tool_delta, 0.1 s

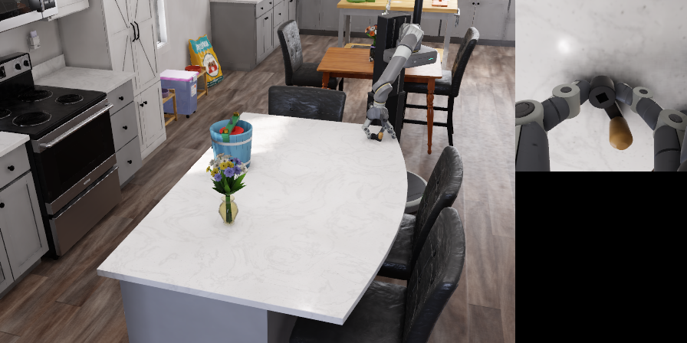R 619 1210 2775, -7 99 8, 98 5 21, 22, tips 0 -23 175, 30 109 169, 0 23 177, -30 107 170. Base. Camera 1234, -1 46 89, 100 1 0

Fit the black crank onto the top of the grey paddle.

R501499489501500500485t500526488i500497502m500460479r500492505 B500500500
